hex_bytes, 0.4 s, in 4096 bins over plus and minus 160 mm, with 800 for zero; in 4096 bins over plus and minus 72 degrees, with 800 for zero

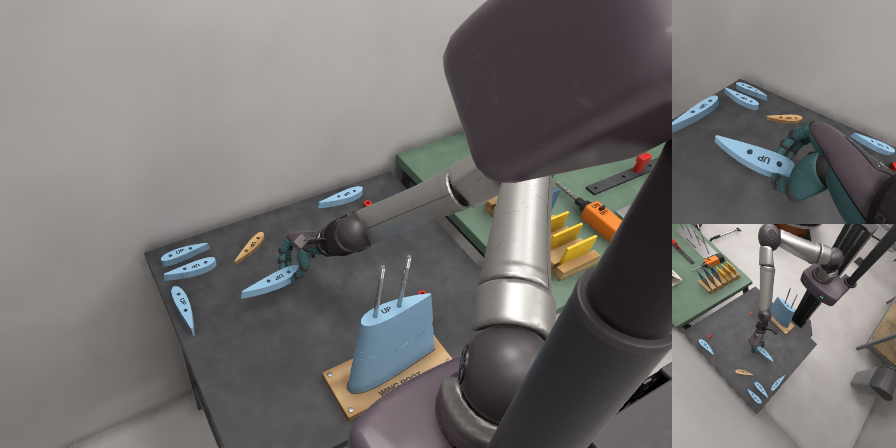R -58 964 809, -29 94 -17, -51 0 86, 23, tips 15 28 124, 24 67 125, 6 66 125, -10 40 60, -21 40 55. Base. Camera 1041, 3 71 71, 100 -4 0

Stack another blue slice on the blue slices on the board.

95B6D64B190B7FF51BE8B8008008008008008008008008008018067F07FB80E7E3800800800
